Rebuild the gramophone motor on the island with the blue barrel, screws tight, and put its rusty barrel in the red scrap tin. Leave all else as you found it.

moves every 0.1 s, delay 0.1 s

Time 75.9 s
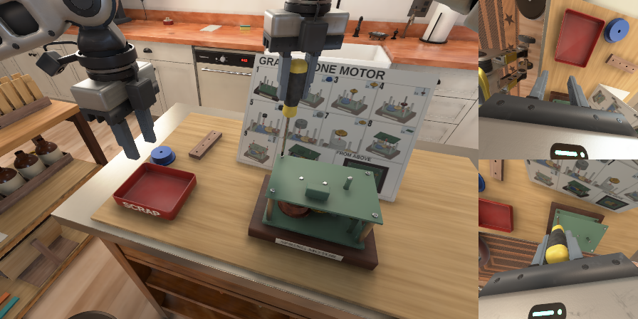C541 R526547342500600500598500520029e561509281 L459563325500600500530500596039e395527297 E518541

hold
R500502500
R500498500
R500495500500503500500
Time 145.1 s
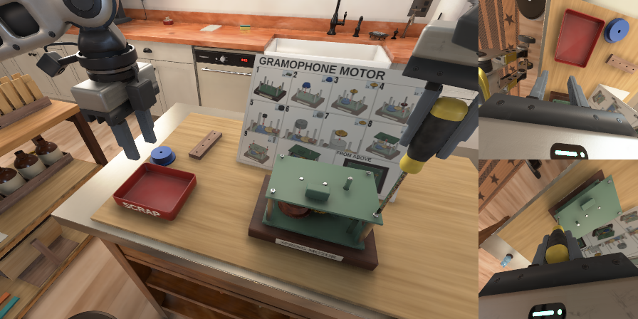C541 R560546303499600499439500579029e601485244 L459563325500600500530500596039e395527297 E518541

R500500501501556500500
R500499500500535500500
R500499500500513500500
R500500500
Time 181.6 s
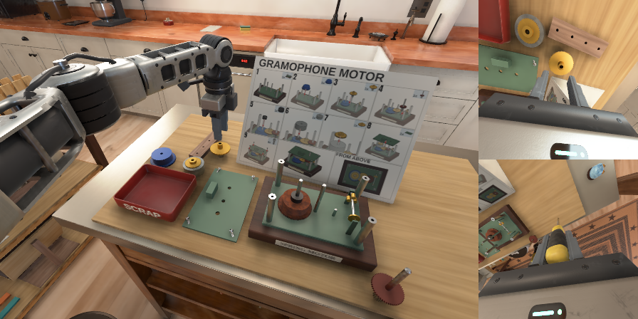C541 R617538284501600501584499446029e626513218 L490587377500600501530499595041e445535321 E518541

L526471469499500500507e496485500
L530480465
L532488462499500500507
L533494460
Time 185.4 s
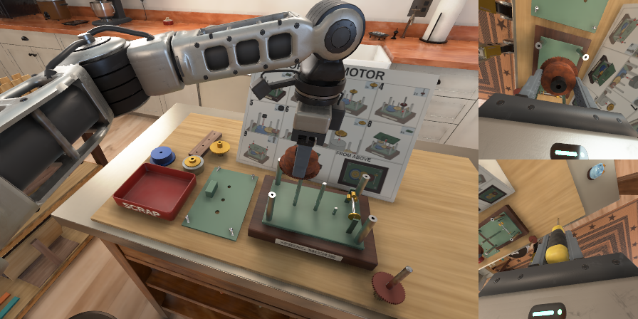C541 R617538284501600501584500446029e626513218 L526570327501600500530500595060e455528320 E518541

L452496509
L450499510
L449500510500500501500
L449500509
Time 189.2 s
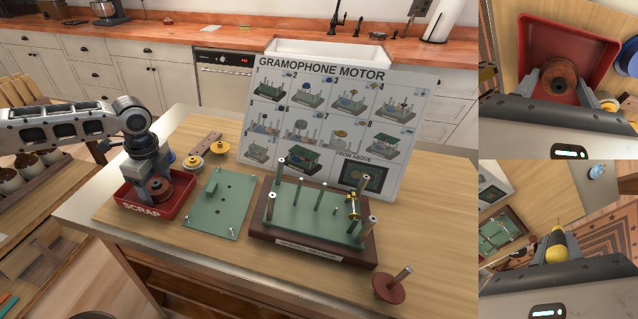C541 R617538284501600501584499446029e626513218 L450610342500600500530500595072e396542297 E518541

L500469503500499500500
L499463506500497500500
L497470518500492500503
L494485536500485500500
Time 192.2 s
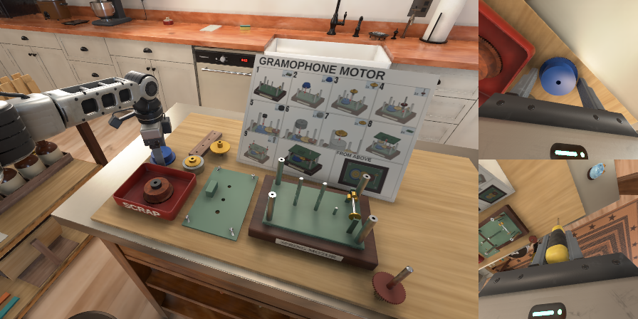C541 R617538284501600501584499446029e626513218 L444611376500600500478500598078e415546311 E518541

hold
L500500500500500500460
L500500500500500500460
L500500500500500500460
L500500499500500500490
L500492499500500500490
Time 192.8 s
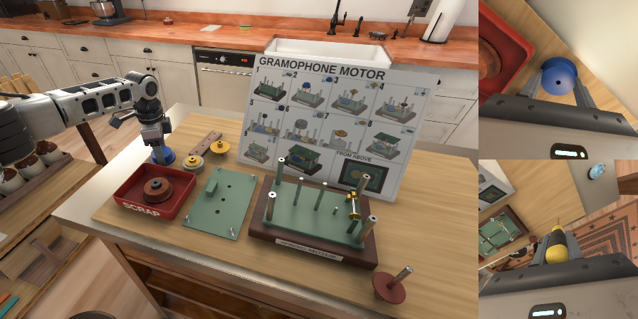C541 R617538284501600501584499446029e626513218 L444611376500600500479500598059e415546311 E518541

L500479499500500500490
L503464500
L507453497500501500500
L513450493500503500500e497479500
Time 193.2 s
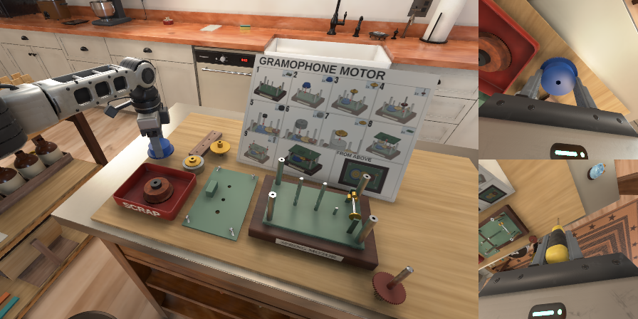C541 R617538284501600501584499446029e626513218 L445598375500600500479500598059e413541311 E518541

L520454488500504500500e499481501
L528462483499505500500e502484502
L536470480499506500500
L541479478500506500500
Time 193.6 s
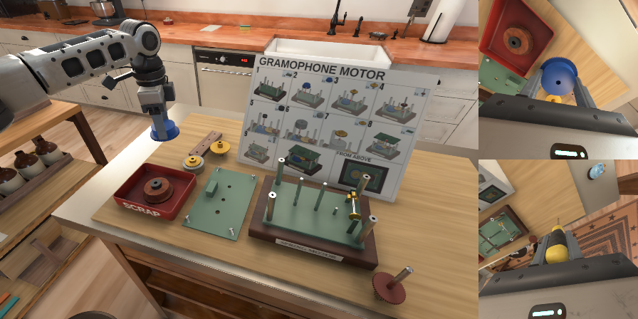C541 R617538284501600501584499446029e626513218 L457581369500600500486500599059e414534311 E518541

L544487476500507500500
L545493474500508500500
L545497474500508500500
L545499474500507500500
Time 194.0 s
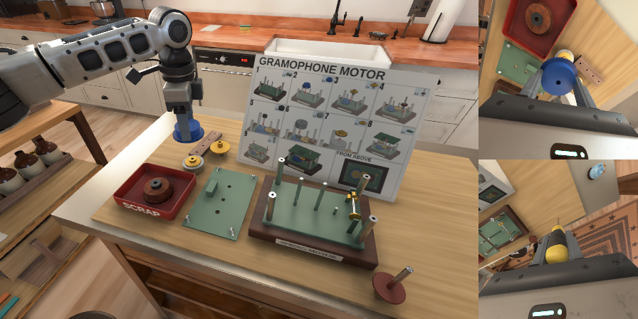C541 R617538284501600501584499446029e626513218 L476578358499600500497500600059e419534314 E518541

L545500474499507499500e522499510
L545500474499508499500e525498509
L545499475500508500500e528499509
L545499475500508500500e531500509
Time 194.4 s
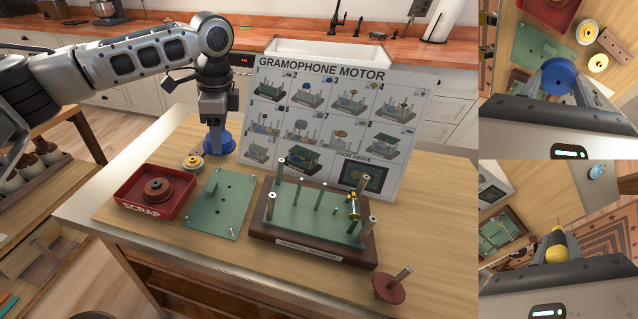C541 R617538284501600501584499446029e626513218 L495578347500600500508500600059e430534318 E518541

L545499474500508500500e531498506
L545499474500507500500
L545498474500507500500
L545499475500508499500
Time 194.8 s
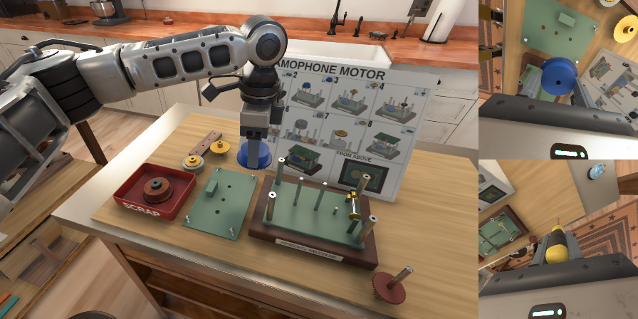C541 R617538284501600501584499446029e626513218 L517578334499600500521500598059e445533321 E518541

L544500475500508499500
L538500478500506500500
L529500484500505500500
L518501490
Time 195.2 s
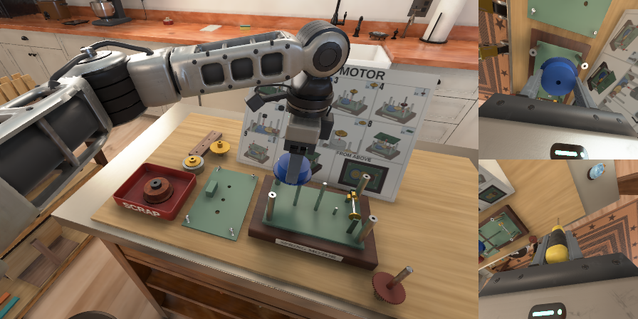C541 R617538284501600501584499446029e626513218 L531578327499600500529500596059e460533320 E518541

hold
hold
hold
hold
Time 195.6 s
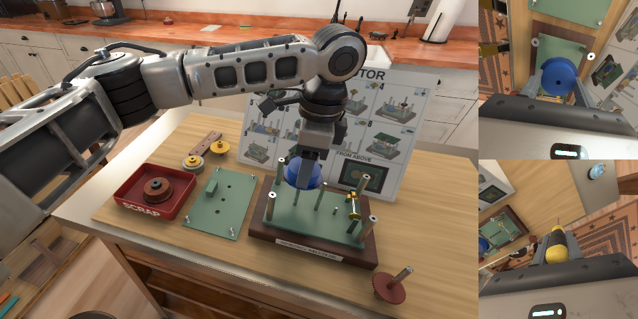C541 R617538284501600501584499446029e626513218 L533579326500600500530500595059e462534320 E518541

L500502500
L500506500
L500508500e498502500
L500507499e499499501
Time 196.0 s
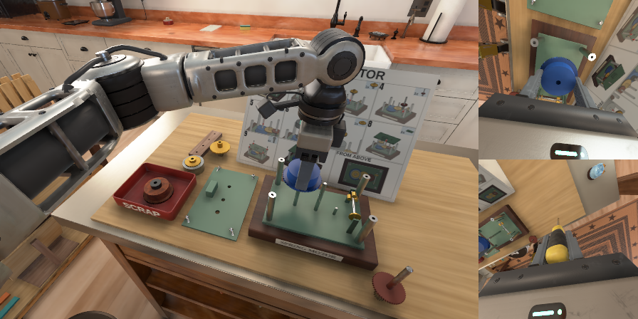C541 R617538284501600501584499446029e626513218 L533582326500600500530500595059e462535320 E518541

L500504499e499499500
L500501500
hold
hold
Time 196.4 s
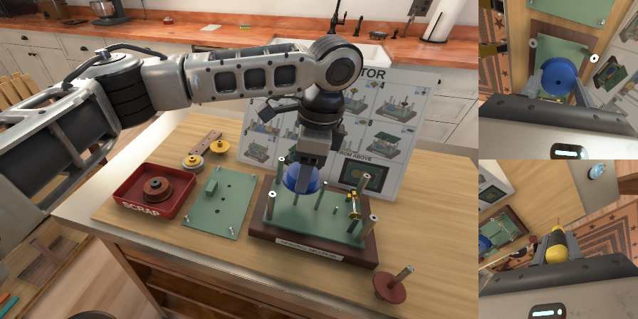C541 R617537284501600501584500446029e626513218 L533582325500600500530500595059e462534320 E518541

L500509500
L500520500
L500528500
L500530500
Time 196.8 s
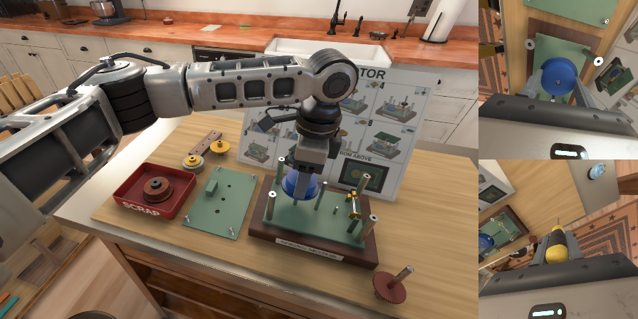C541 R617537284501600501584499446029e626513218 L533589326500600500530500595059e461538320 E518541

L500529499
L500524499
L500516500
L500509500
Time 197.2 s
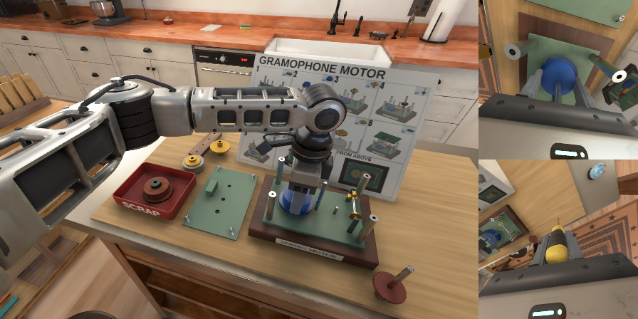C541 R617537284501600501584499446029e626513218 L533600325500600500530500595059e461544319 E518541

hold
hold
hold
L500501500500501500520
hold
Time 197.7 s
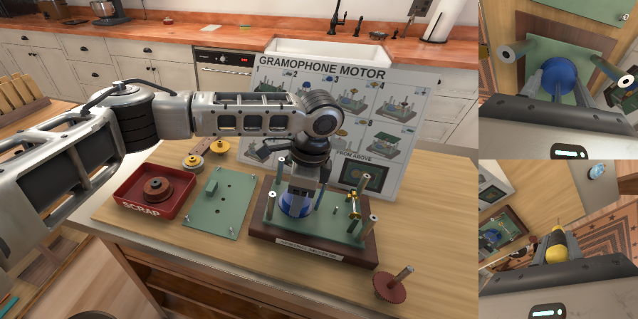C541 R617537284501600501584499446029e626513218 L533601326500600500530500595073e461544319 E518541

hold
hold
L500492499
L500478499
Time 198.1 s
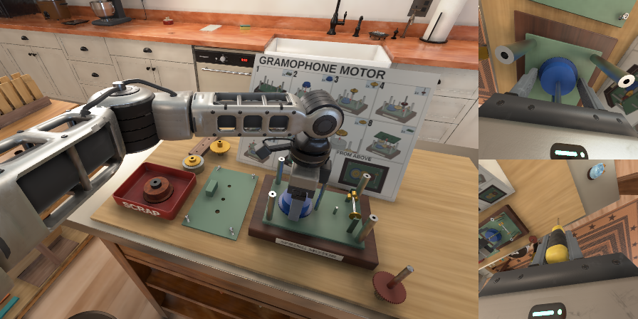C541 R617537284501600501584499446029e626513218 L533601326500600500531500595079e461544319 E518541

L498464503
L494455507500499500497e496475502
L486460516500500500491
L475476529500500500500
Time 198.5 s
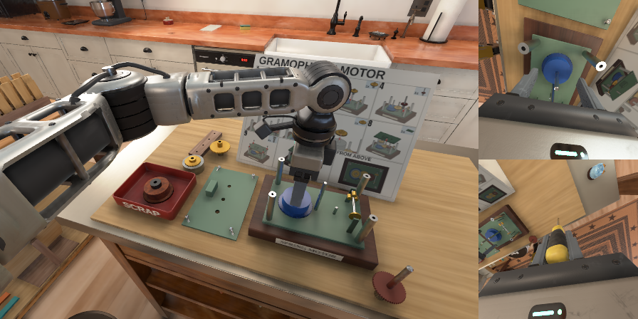C541 R617539284501600501584499446029e626513218 L531586327500600500530500595069e459536320 E518541

L468492539499500500492
L465498543
L465500543500500500493
L465500542
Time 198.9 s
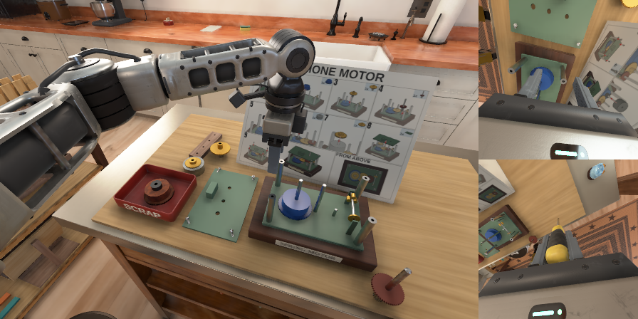C541 R617539284501600501584499446029e627513218 L516583346501600499530501595055e449536321 E518541

L465500542501500501493
L465501542
L465504542501500500493
L465508542
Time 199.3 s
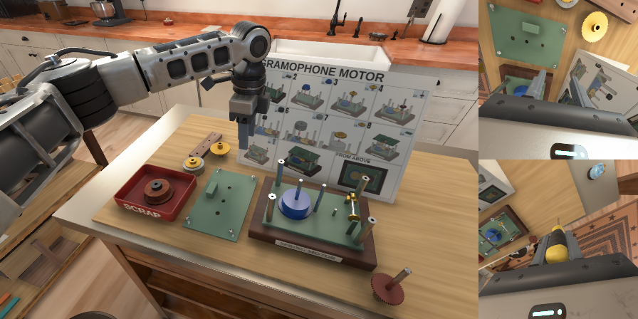C541 R617539284501600501584499446029e626513218 L503583362500600500530500595040e444536321 E518541

L467516540500500500494
L472525535
L479531526
L489532514
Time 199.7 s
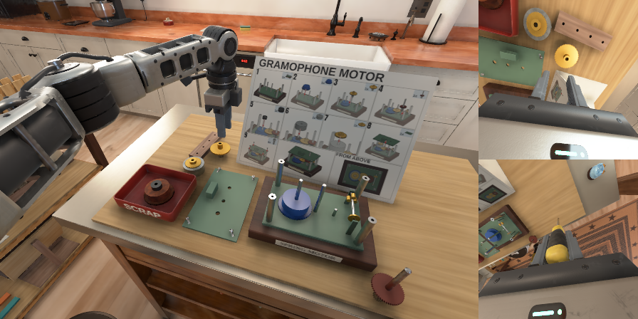C541 R617539284501600501584499446029e626513218 L489591378500600499530501595035e447539321 E518541

L496525505
L500512501
hold
hold
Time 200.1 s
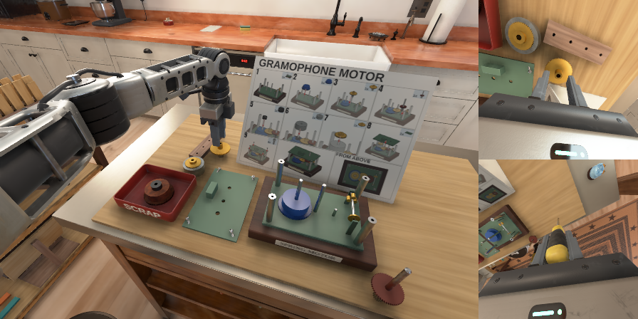C541 R617539284501600501584499446029e626513218 L487599381500600500531500595035e448542320 E518541

hold
R500497500 L501501500
L501505500
L501509500
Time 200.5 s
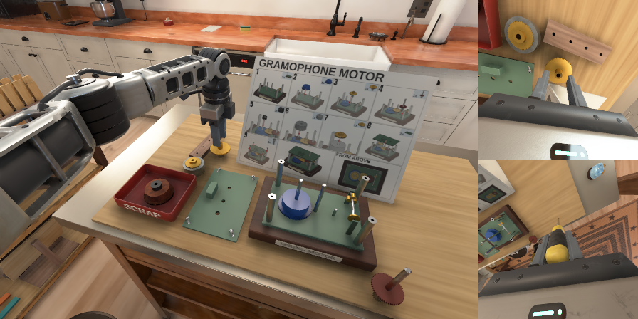C541 R617538284501600501584500446029e626513218 L488600381500600500531500595035e448543320 E518541

L500511500
L500509500
L500507500
L500504500
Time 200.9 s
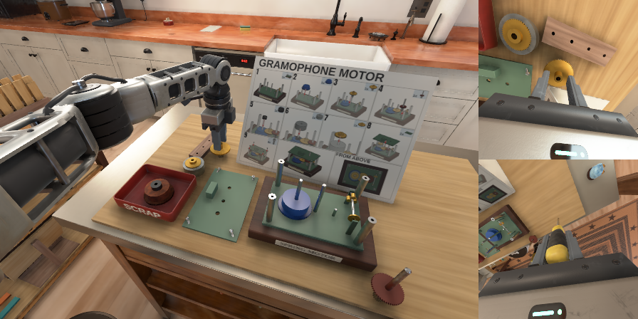C541 R617538284501600501584499446029e626513218 L488604381500600500531500595035e449544320 E518541

hold
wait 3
L500500500
L500502500
hold
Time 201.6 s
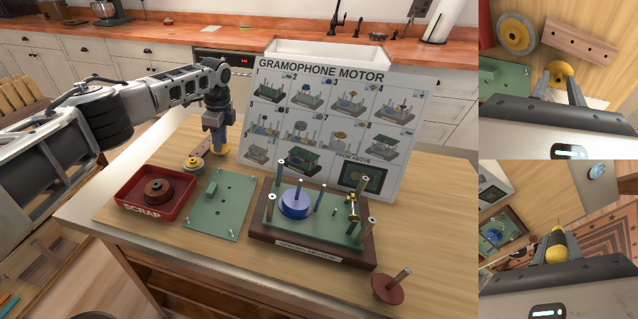C541 R617538284501600501584499446029e626513218 L488605381500600500531500595035e449545320 E518541

hold
hold
L500500500500500500466
hold
hold
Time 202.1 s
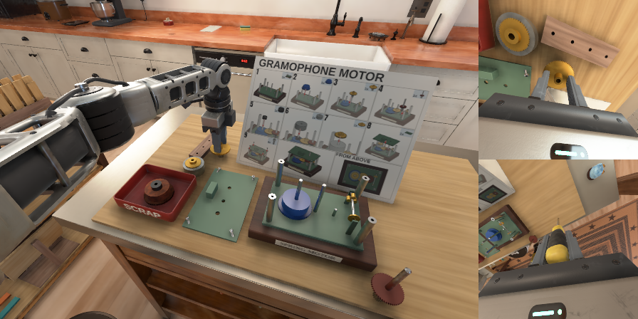C541 R617538284501600501584499446029e626513218 L488605381500600500531500595015e449545320 E518541

hold
L500494500
L500480499
L502465498
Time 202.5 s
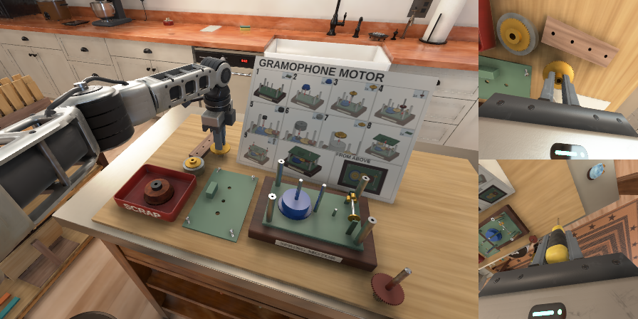C541 R617538284501600501584499446029e626513218 L488602380500600500531500595015e448543320 E518541

L505454495
L510452490
L516454483
L523461476e498482500
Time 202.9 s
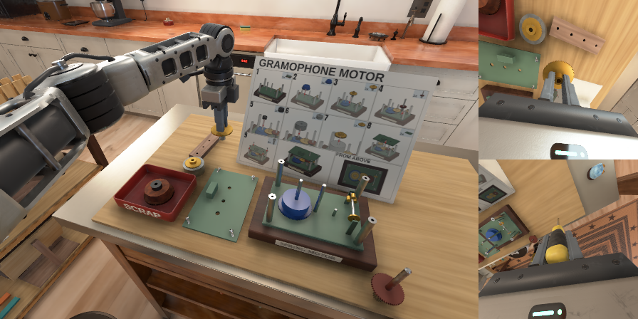C541 R617538284501600501584499446029e626513218 L492582376500600500531500595015e446536321 E518541

L528470470e501487500
L532480466e504492500
L535488464
L536493463
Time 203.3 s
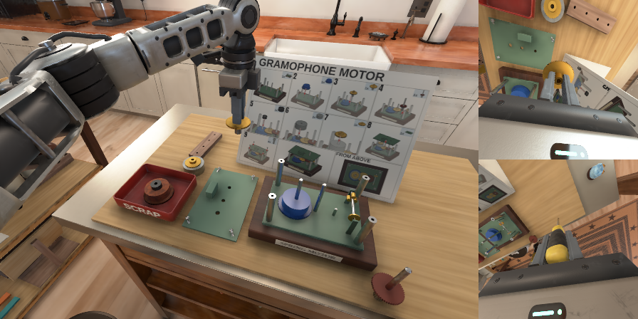C541 R617538284501600501584499446029e626513218 L507572360500600500530500595015e448531321 E518541

L537498462
L537500462
L537500462
L536500462e521499498
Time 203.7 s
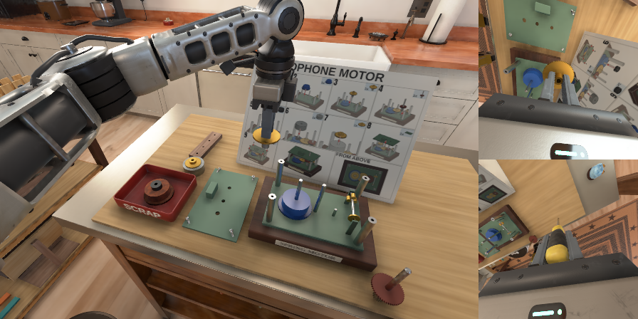C541 R617538284501600501584499446029e626513218 L521572346500600500530500595015e455533321 E518541

L536500462e523497497
L536499463
L536500463
L532501467
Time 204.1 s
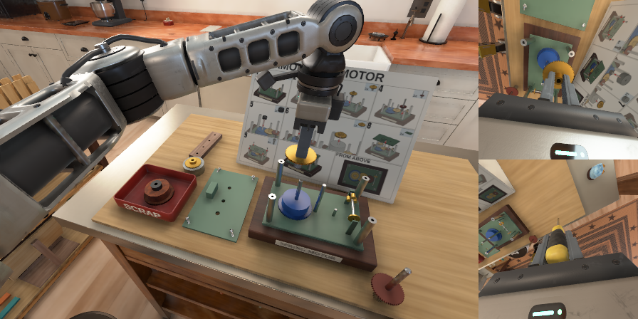C541 R617538284501600501584499446029e626513218 L538572328500600500531500595015e467532319 E518541

L524502475
L515501484
hold
L501500498
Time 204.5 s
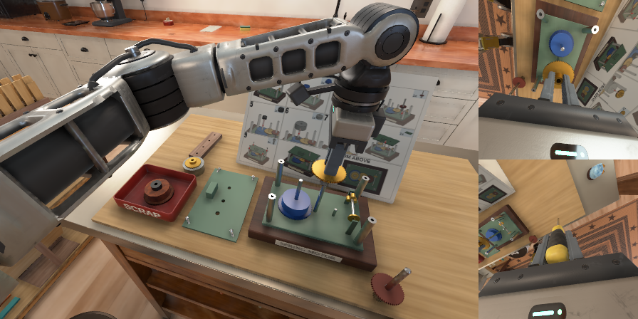C541 R617538284501600501584499446029e626513218 L544573322500600500530500595015e474532317 E518541

hold
hold
L500503500
L500506500
L500508500
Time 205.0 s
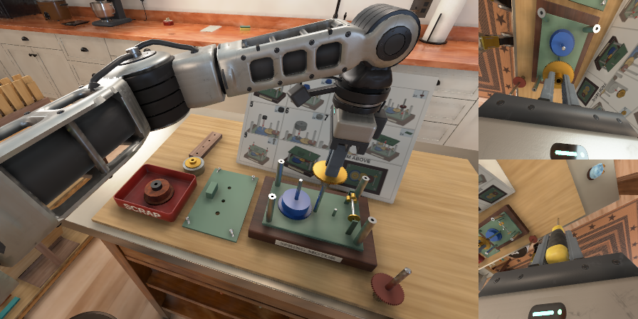C541 R617538284501600501584499446029e626513218 L544574322500600500530500595015e473533317 E518541

L500508500
L500506500
hold
hold
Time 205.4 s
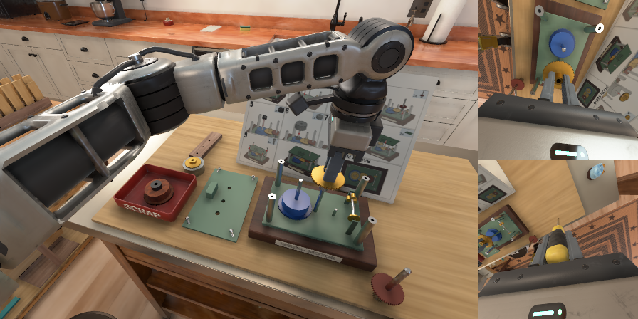C541 R617538284501600501584499446029e626513218 L544577322500600500530500595015e473535317 E518541

hold
L500510500
L500521500
L500528500
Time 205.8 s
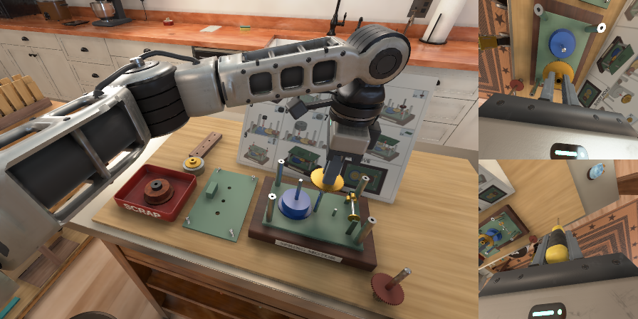C541 R617538284501600501584499446029e626513218 L544583322500600500531500595015e473537317 E518541

L500530500
L500528500
L500524500e499509499
L500517500
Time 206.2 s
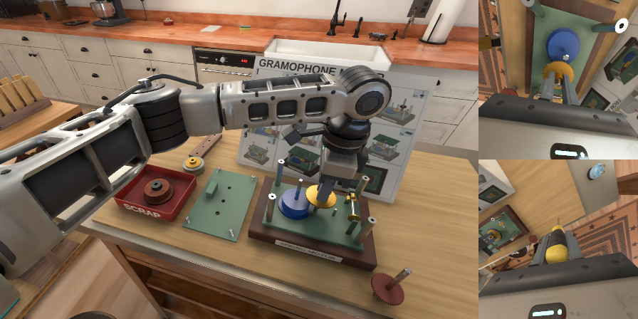C541 R617538284501600501584499446029e626513218 L544594322500600500531500595015e472543317 E518541

L500509500
L500504500
hold
hold
L500501500500499500519
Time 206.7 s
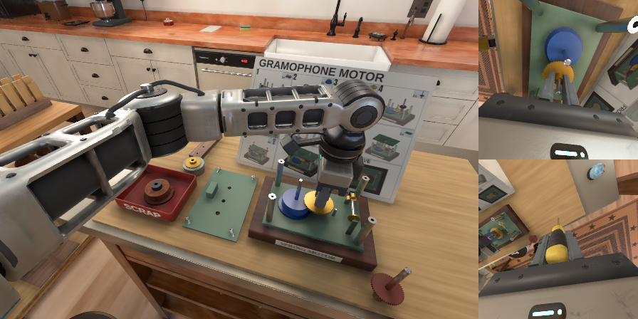C541 R617538284501600501584499446029e626513218 L544596322500600500530500595015e472544317 E518541

hold
L500501500500500500500
hold
L499498500
L500487500
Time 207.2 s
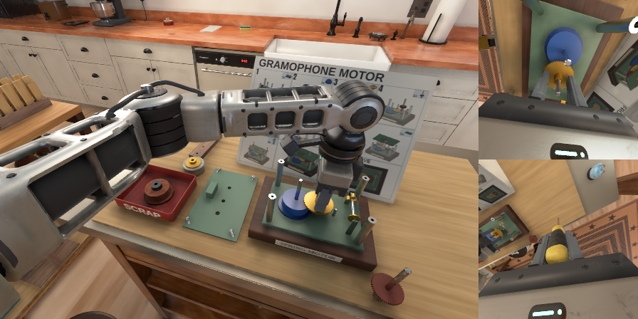C541 R617538284501600501584499446029e626513218 L544595322500600500530500595034e472544317 E518541

L500474499
L501462497
L503458493500500500497
L511466480
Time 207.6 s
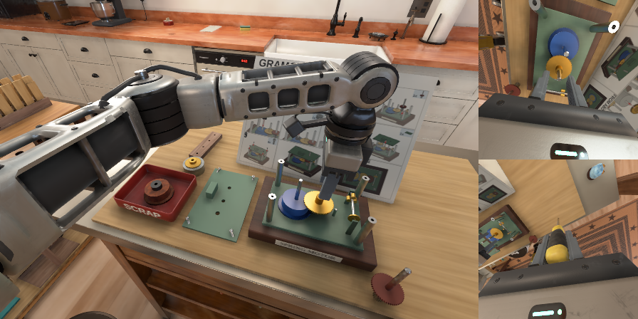C541 R617538284501600501584499446029e626513218 L545581321500600500530500595031e473537317 E518541

L518479467
L521491459e523492491
L522498456
L522501455
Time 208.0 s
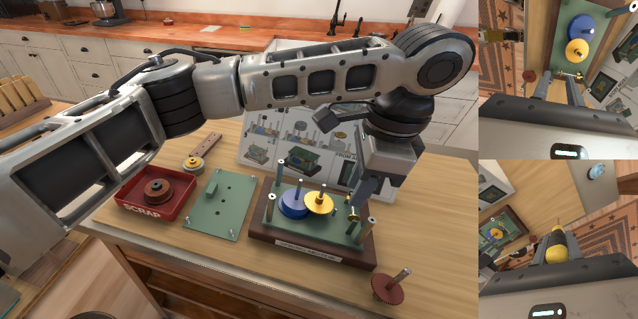C541 R617538284501600501584499446029e626513218 L554576302500600500530500595031e483534313 E518541

L523503456500500500497
L522508458
L520513462
L513517474
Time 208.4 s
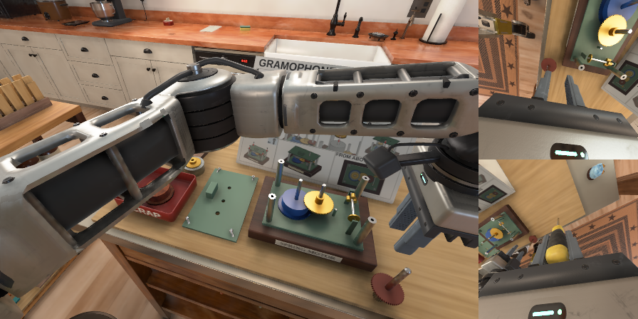C541 R617538284501600501584499446029e626513218 L563580285500600500530500595028e494535306 E518541

L507517486
L502511495
hold
hold
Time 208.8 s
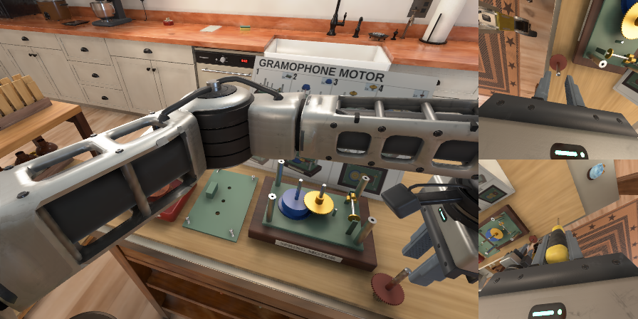C541 R617538284501600501584499446029e626513218 L564584283500600500530500595028e496538305 E518541

L500500500
L500501500
L500506500
L500513500
L500519500
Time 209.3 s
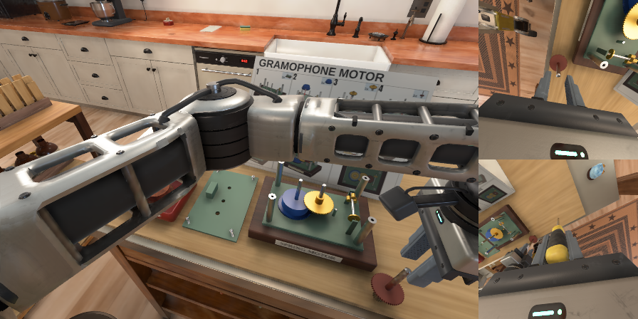C541 R617538284501600501584499446029e626513218 L564586283500600500530500595028e496539305 E518541

L500523500
L500523500
L500522500
L500515500
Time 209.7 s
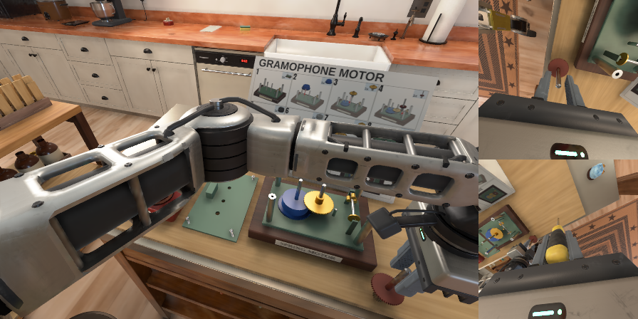C541 R617538284501600501584499446029e626513218 L564597283500600500530500595028e495545304 E518541

L500509500
L500504500
hold
hold
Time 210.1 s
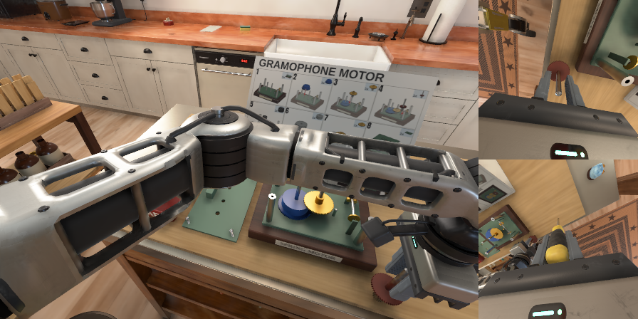C541 R617538284501600501584499446029e626513218 L564599283500600500530500595028e495546304 E518541

hold
L500500500500500500472
hold
hold
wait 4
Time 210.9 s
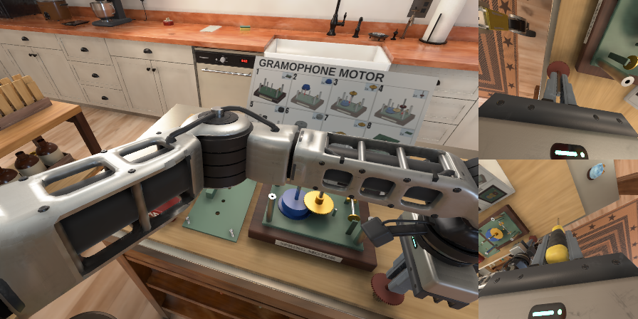C541 R617538284501600501584499446029e626513218 L564599283500600500530500595008e495546304 E518541

hold
L500492500e500492501
L500480500
L500466501
L499456501
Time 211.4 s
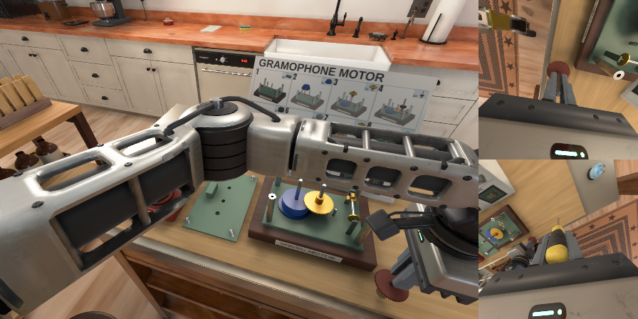C541 R617538284501600501584499446029e626513218 L564591283500600500530500595008e495541305 E518541

L499451503e501469501
L498451506e499460501
L496452513e494456502
L494455521e491464502
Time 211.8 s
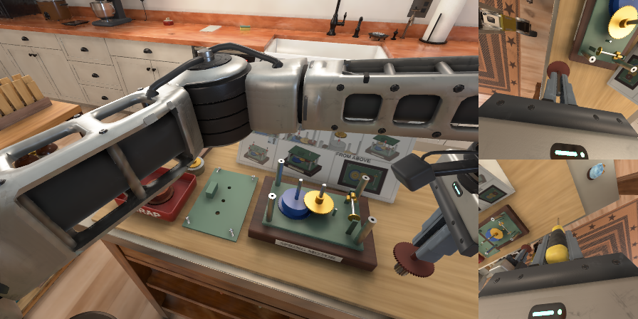C541 R617538284501600501584500446029e626513218 L563570286500600500530500595008e494525305 E518541

L491464530e488477505
L488476538
L486486545
L485495548
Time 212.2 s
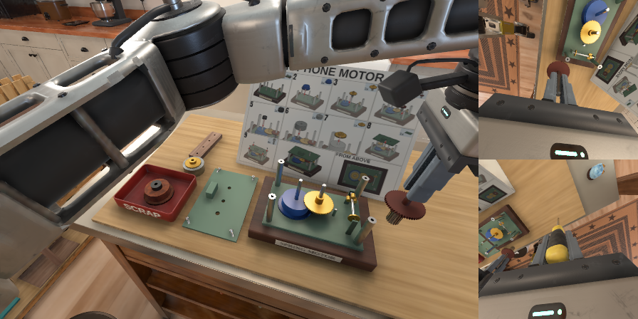C541 R617538284501600501584499446029e626513218 L558558301500600500530500595008e488519308 E518541

L486504546
L488513541
L492526529
L496539514e494517506
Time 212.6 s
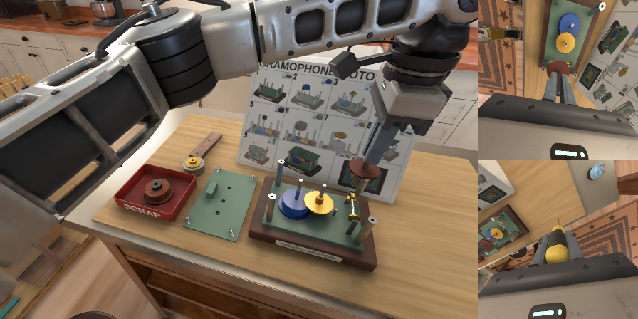C541 R617538284501600501584499446029e626513218 L553566319500600500530500595008e483523312 E518541

L499543503
L500537499500500500500
L500524499
L500510499
